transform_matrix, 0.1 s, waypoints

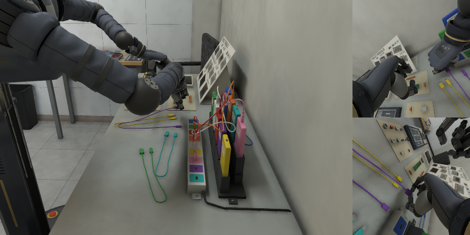R 538 122 803, 35 0 -94, 1 100 0, 4, tips 17 33 106, 19 59 108, 6 45 62, -10 43 55, -22 42 50. L 486 226 913, 30 0 -95, -95 -1 -30, 11, tips 17 -28 106, 17 -66 108, 7 -44 74, -10 -41 66, -21 -39 60. Base. Camera 279 -889 1265, 21 88 -44, 97 -23 1
right matrix: -0.939 0.011 0.345 0.538 0.010 1.000 -0.003 0.122 -0.345 0.000 -0.939 0.803; gripper: 0.004; thumb: 0.017 0.033 0.106; index: 0.019 0.059 0.108; middle: 0.006 0.045 0.062; ring: -0.010 0.043 0.055; little: -0.022 0.042 0.050
left matrix: 0.006 -0.954 0.298 0.486 -1.000 -0.006 0.003 0.226 -0.001 -0.298 -0.954 0.913; gripper: 0.011; thumb: 0.017 -0.028 0.106; index: 0.017 -0.066 0.108; middle: 0.007 -0.044 0.074; ring: -0.010 -0.041 0.066; little: -0.021 -0.039 0.060
base: 0.000 0.000 0.000

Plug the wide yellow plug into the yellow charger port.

right matrix: -0.937 0.044 0.348 0.528 0.040 0.999 -0.016 0.150 -0.348 -0.001 -0.937 0.816; gripper: 0.000; thumb: 0.018 0.041 0.102; index: 0.020 0.051 0.104; middle: 0.007 0.045 0.063; ring: -0.010 0.043 0.056
left matrix: 0.006 -0.954 0.298 0.486 -1.000 -0.006 0.002 0.227 0.000 -0.298 -0.954 0.913; gripper: 0.012; middle: 0.007 -0.044 0.073; little: -0.022 -0.039 0.060
